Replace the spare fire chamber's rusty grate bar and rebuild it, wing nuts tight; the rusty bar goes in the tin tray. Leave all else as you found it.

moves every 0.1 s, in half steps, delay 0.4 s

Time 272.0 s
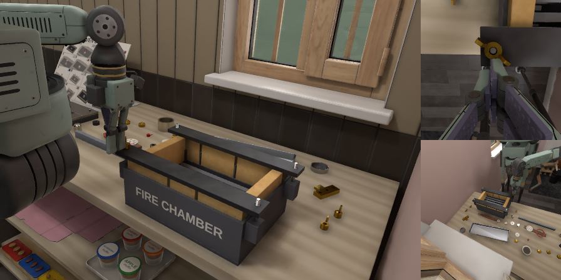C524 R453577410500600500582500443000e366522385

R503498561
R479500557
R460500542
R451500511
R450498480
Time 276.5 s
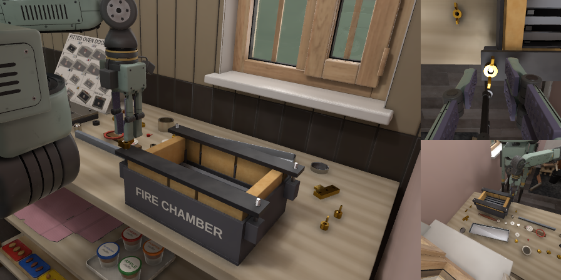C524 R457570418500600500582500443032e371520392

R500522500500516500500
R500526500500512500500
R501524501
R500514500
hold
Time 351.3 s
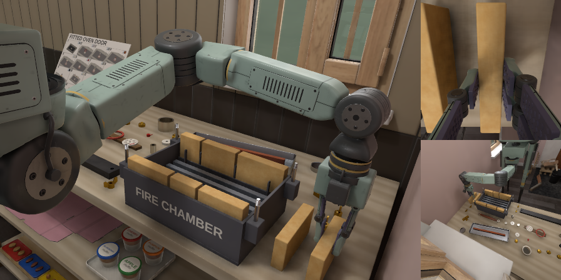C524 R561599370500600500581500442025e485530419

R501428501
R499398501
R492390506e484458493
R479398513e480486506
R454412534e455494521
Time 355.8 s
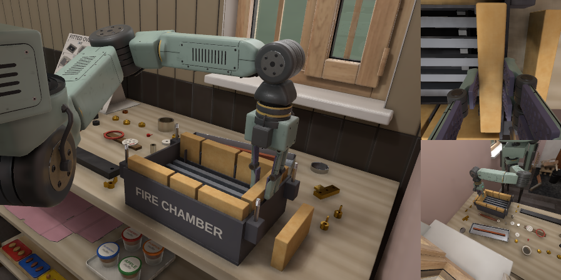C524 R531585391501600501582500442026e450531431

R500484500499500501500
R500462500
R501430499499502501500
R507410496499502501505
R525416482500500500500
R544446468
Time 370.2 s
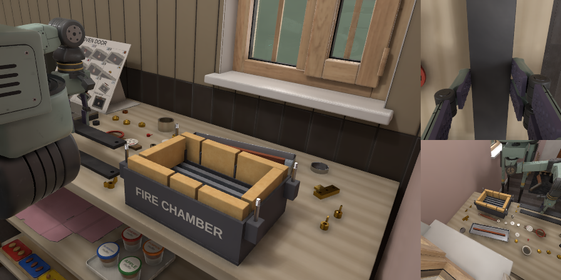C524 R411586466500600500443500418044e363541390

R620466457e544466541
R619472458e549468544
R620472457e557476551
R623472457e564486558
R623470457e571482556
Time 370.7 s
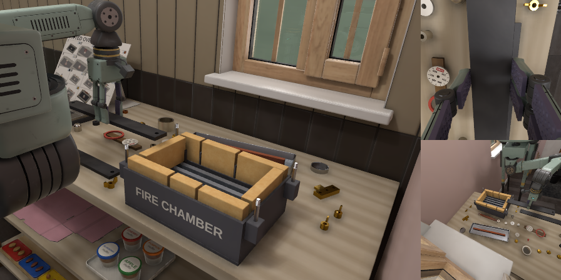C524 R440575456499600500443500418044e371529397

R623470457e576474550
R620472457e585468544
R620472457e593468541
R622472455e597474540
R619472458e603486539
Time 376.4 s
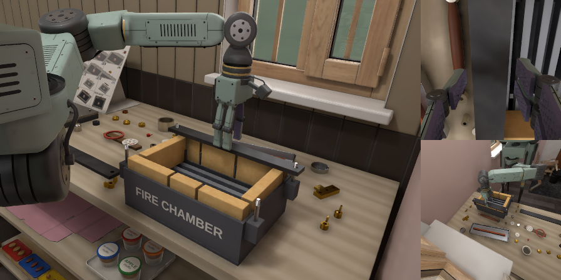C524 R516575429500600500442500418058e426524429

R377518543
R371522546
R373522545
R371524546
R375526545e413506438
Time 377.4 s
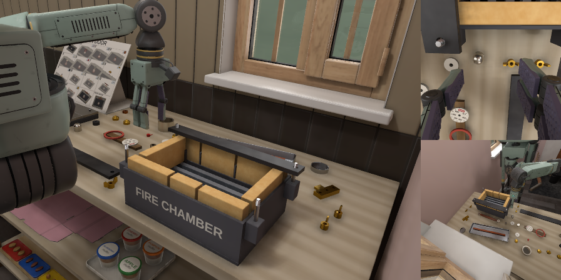C524 R463574447501600500442501418062e384530411

R377538543
R378538545
R378540545
R402546537
R424556528
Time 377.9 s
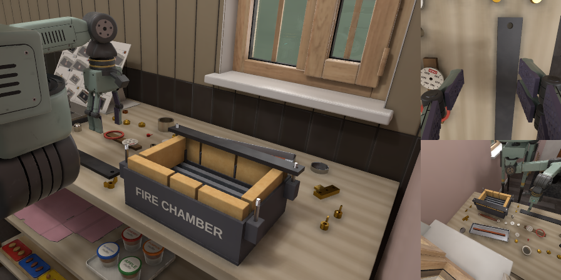C524 R431584459501600500442500419062e368537397

R459554517
R483546506
R501526501501502501500
hold
R503500500
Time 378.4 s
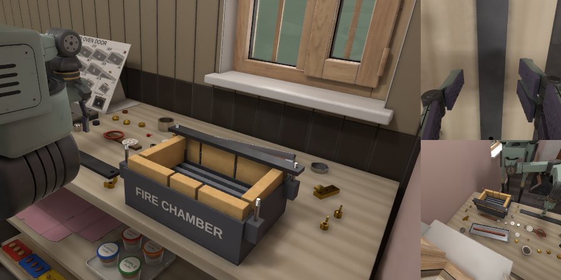C524 R405596467501600500442500418062e362545389

hold
R500500500
hold
hold
R501500501
hold
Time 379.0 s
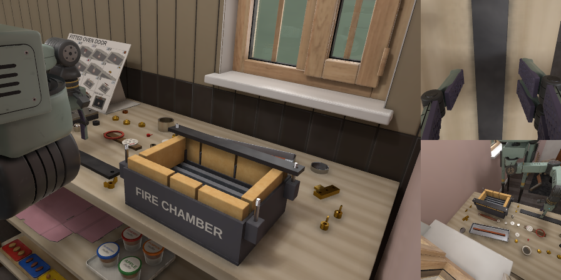C524 R405601468500600500441500419062e361548389

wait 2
R500510500
R500522500
R500538500
R500548500500498500500
R500544500
R500530500
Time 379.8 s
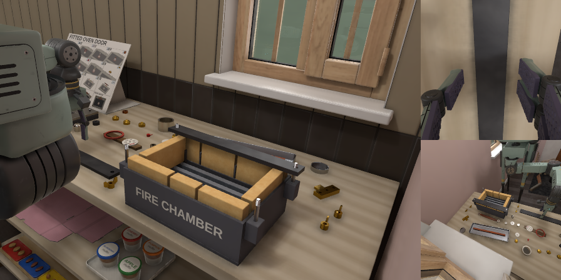C524 R405602468500600500441500419062e362548389

hold
R500504500
hold
R500500500500500500460
R500500500500500500460
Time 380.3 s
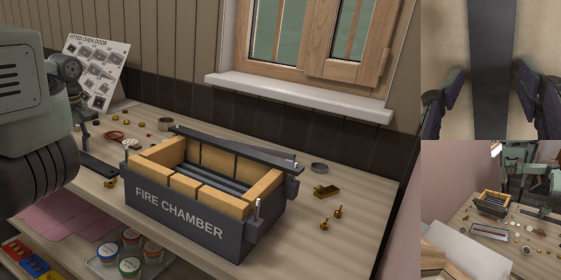C524 R405611468500600500442500418062e361553389

R500500500500500500460
R500500500500500500460
R500500500500500500460
R501500501500500500490
R501500501500500500490
R501500501500500500490
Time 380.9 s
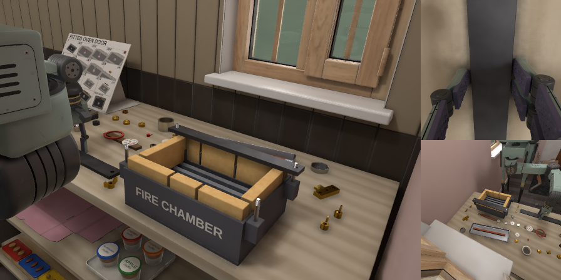C524 R405611468500600500442500418045e361553389

hold
hold
hold
hold
R500484500
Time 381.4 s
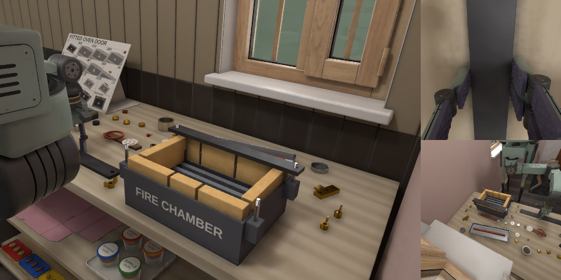C524 R405611468500600500442500418044e361553389

R500462500
R500422500
R501392499
R510376493
R521386484
R544402462e505434489
R565416443e505432483
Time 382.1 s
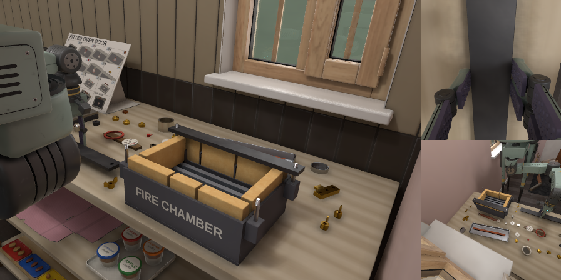C524 R405602468500600500442500418044e361550389

R576426431e508438486
R577436430e508452488
R587452422e508464494
R592468417e510468498
R596480412e514470505
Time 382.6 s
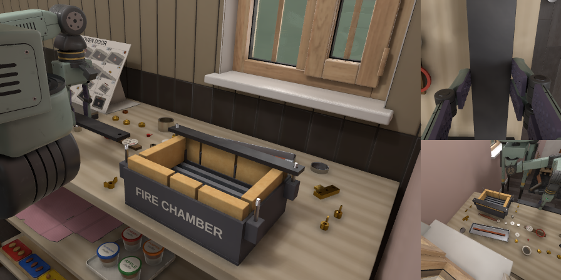C524 R415578459500600501442500418044e363534387

R599482412e518482519
R599480412
R599480412
R599480412
R601480411e549470547
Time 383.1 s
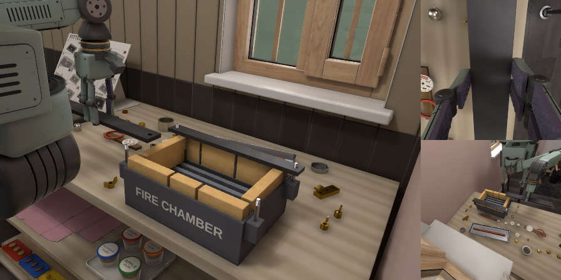C524 R438570439499600501443500418044e366524386

R598480414e559494569
R601480414e570500580
R601480414e587500585
R595482417e597496578
R583498427e594504569
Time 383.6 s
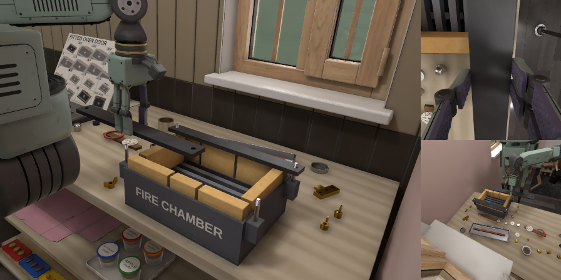C524 R463566417499600501443500418044e375516394

R568516440e585514561
R541528465e557532548
R522528482e531532532
R507518496e509520514
Re500506503
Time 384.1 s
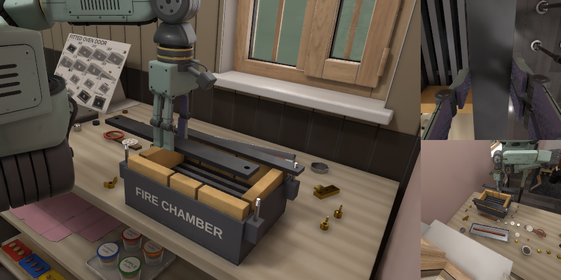C524 R486565396499600501443500418044e397515414

hold
hold
R501500499
R501508499
R500514500
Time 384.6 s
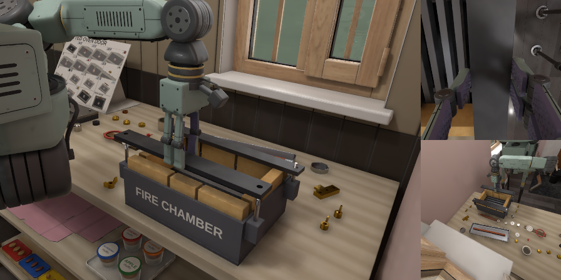C524 R490571393500600500442500418044e405520421

R500514500
R499518499
R499520499
R500520500
R500516500
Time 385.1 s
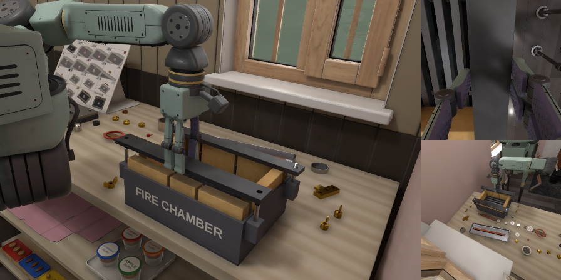C524 R491574393500600500442500418044e405521421

R500506500
hold
hold
R500502500500500500511
hold
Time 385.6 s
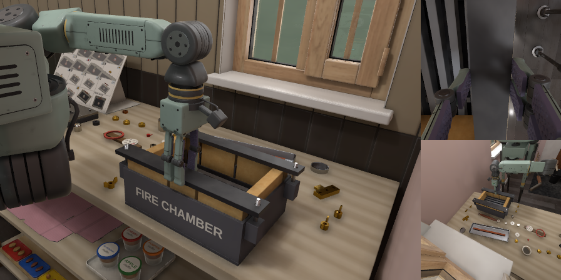C524 R491580393500600500442500418044e405524422

hold
hold
R499500499
hold
hold
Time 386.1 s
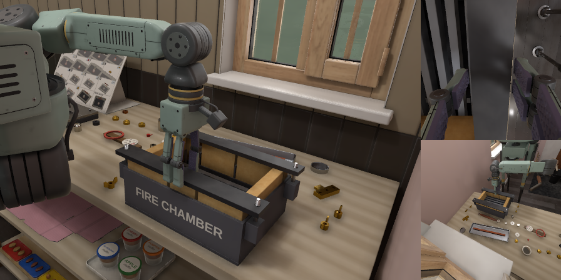C524 R491581393500600500442500418055e405524422

hold
R500484500
R500466500500498500500
R497442503500490500500
R492426506500480500477
R475430521500466500500
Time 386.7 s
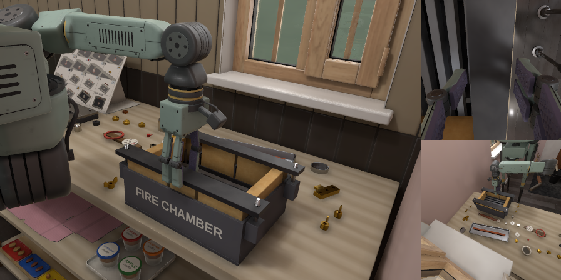C524 R491581393500600500442500418055e405524422

R453452535500452500500
R434482550500440500500
R423506559499434501500
R418518560499432501500
R420520562500432500500e419508432
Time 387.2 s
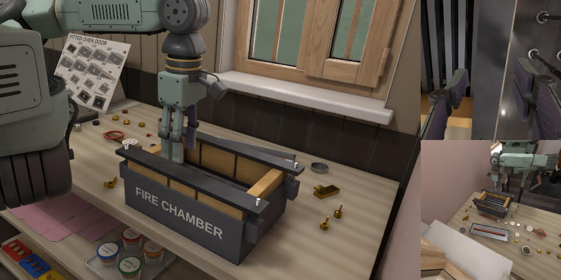C524 R488566395500600500454500411049e402518418

R417520562501430501500
R417520562501432501500
R418520563501432501500
R421520560500434500500
R424526557500434500500
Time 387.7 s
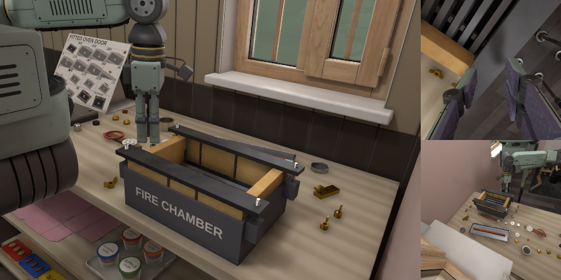C524 R470567409501600500508500400032e380520403

R434538550501440501500
R457562534501452501500
R479584516501468501500
R494600503501484501500
R500602500
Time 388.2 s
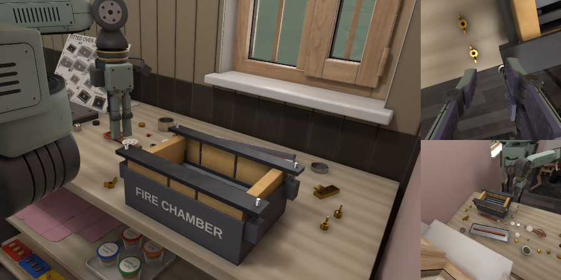C524 R449572424501600499564499423032e367522387

R501582499
R501552499
R501522499
R500506500
hold
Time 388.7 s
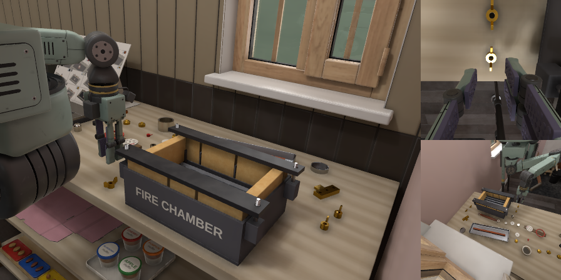C524 R442593429500600500582500442032e363528385

hold
R500518500500504500500
R500538500500508500500
R500548500
R500546500
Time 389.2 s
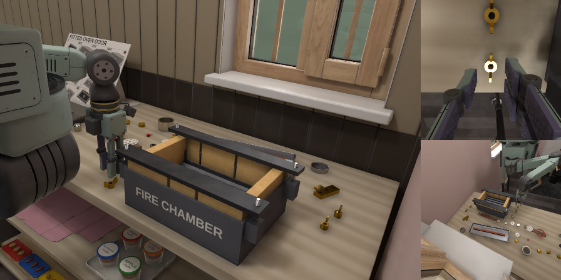C524 R443600429500600500581500442032e363531386

R500528500
hold
hold
R500500500500500500468
hold
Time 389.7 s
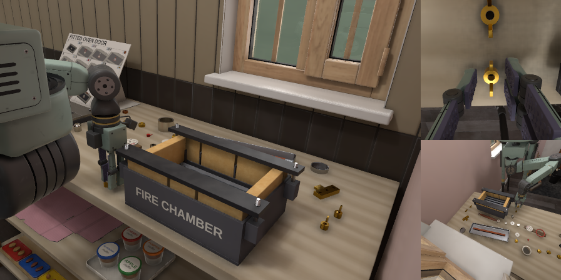C524 R443610429500600500579500439032e363535388

R500500500
hold
hold
hold
hold
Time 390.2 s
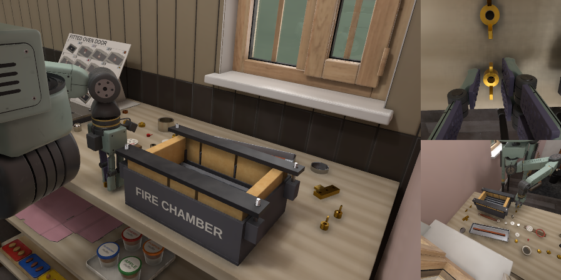C524 R443610429500600500579500439021e363536388

hold
hold
hold
R500486500
R500468500
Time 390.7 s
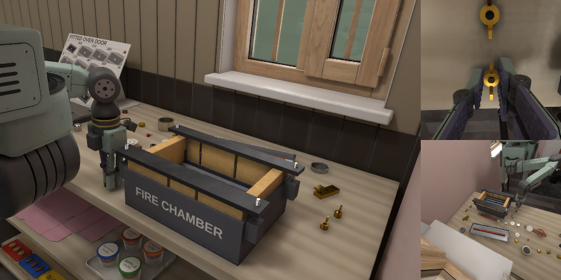C524 R442610429500600500579500439016e363536388

R500438500
R500412500
R500392500
R501382499
R508384491
R514388483499498501500
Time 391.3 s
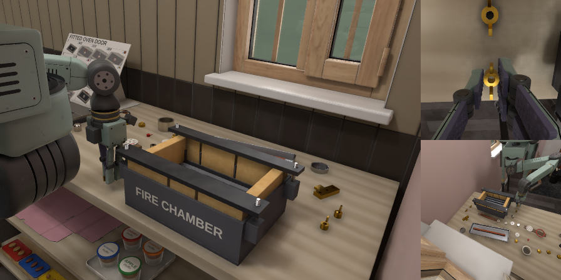C524 R443604429500600500579500439016e363533387

R523400472499496501500e517462499
R529420464e513490515
R538458454499496499500e511502521
R542490449499496499500
R537512455
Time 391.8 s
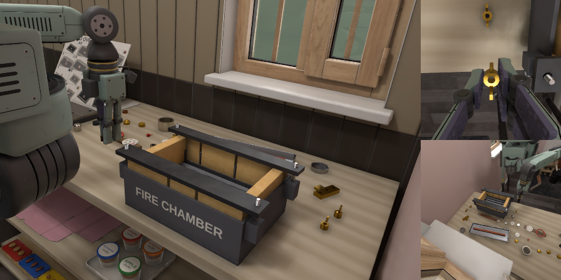C524 R444575427500600501580500439016e365520382

R526518470
R511514486499498499500
hold
R500500500
hold
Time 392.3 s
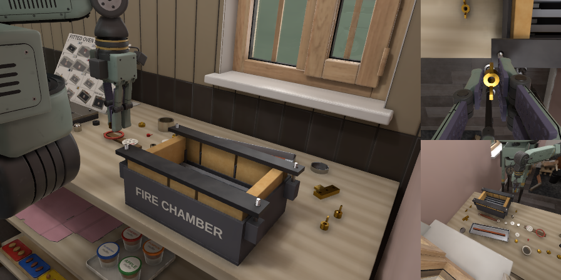C524 R453566416500600501581501442016e369516385

R501500501
R506506508
R510514515
R510524518e511520529
R509528514e504542537
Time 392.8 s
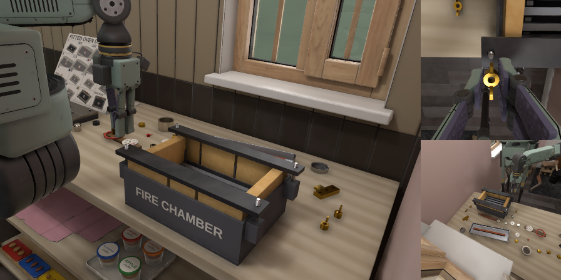C524 R454567414500600500582500443016e369516386

R504528507e499540527
R501524501
R500520500
R500514500
R500508500
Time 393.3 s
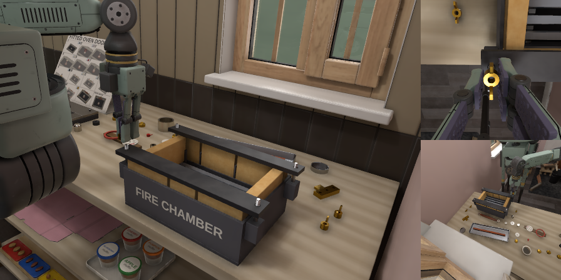C524 R456572418500600500582500443016e370521391

hold
hold
R500502500500500500510
hold
hold
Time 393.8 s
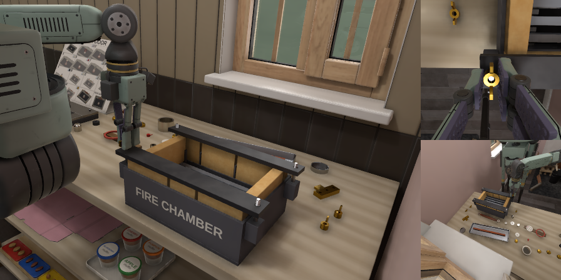C524 R456576418500600500582500443016e370524393

hold
hold
hold
hold
hold
R500484497
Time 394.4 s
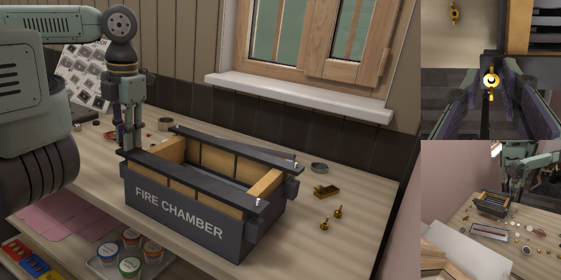C524 R456576418500600500582500443026e370524393

R500470497
R503470497
R508480494500500500474
R524490492
R537500490
R534514493
R521524498
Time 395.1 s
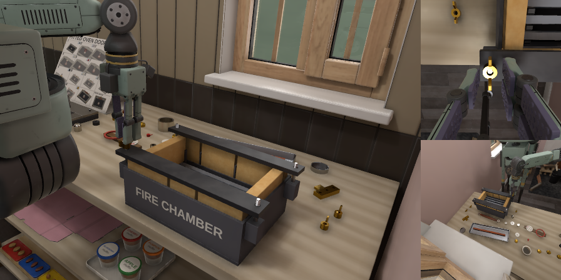C524 R457571417500600500582500443026e370522392

R507526501500500500500
R499522499
R484514485
R471506470
R455502466
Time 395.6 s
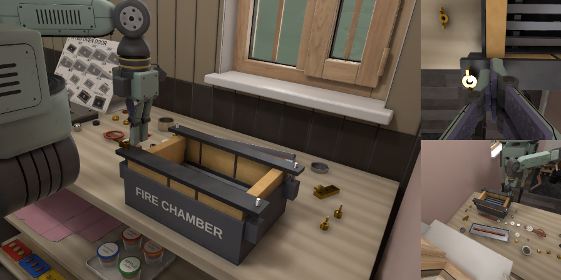C524 R463574416500600500582500443000e375519397

R448500476
R463500487
hold
hold
hold
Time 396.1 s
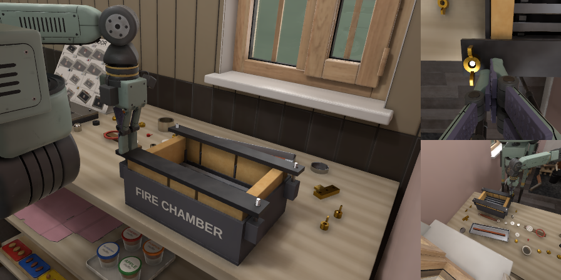C524 R457576410500600501582500443000e370522392

hold
R478500515
R460500531
R472500545
R502500551
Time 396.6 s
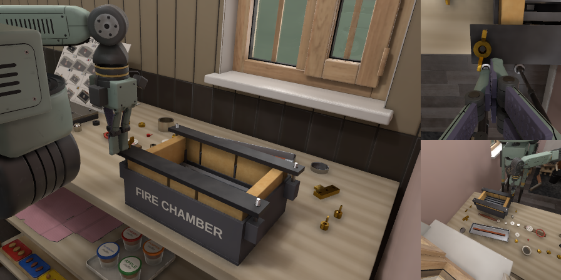C524 R453576409500600500582500443000e366524387

R524502550
R531502549
R537500543
R543500533
R548500507
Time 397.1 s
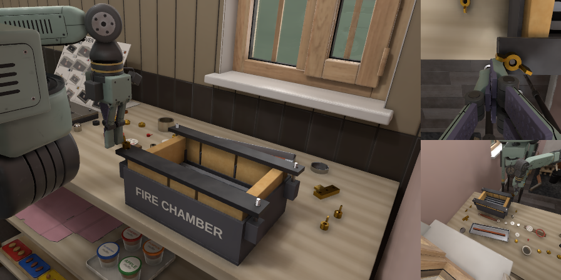C524 R450576418500600500582500443000e365527386

R549500477
R532500451
R514500436
R490500441
R473500450
